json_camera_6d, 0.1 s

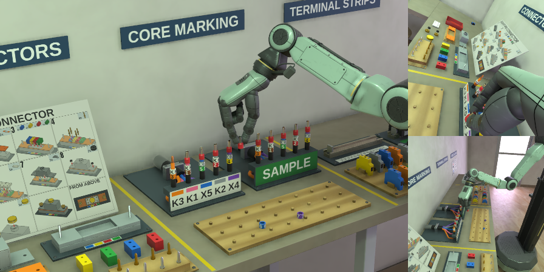R 88 1 1686, 4 95 30, -100 6 -6, 0, tips 19 43 149, 22 65 150, 8 53 77, -14 50 69. Base. Camera 804, -3 -93 -37
{"arm": {"position": [0.088, 0.001, 1.686], "rotation": [0.076, 0.296, -0.952, -0.996, 0.063, -0.060], "gripper": 0.000, "thumb": [0.019, 0.043, 0.149], "index": [0.022, 0.065, 0.150], "middle": [0.008, 0.053, 0.077], "ring": [-0.014, 0.050, 0.069]}, "base": [0.000, 0.000, 0.000]}

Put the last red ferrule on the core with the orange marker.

{"arm": {"position": [0.037, 0.000, 1.682], "rotation": [0.075, 0.300, -0.951, -0.997, 0.054, -0.061], "gripper": 0.001, "thumb": [0.020, 0.054, 0.146], "index": [0.024, 0.054, 0.147], "middle": [0.008, 0.053, 0.076], "ring": [-0.014, 0.052, 0.067]}, "base": [0.000, 0.000, 0.000]}
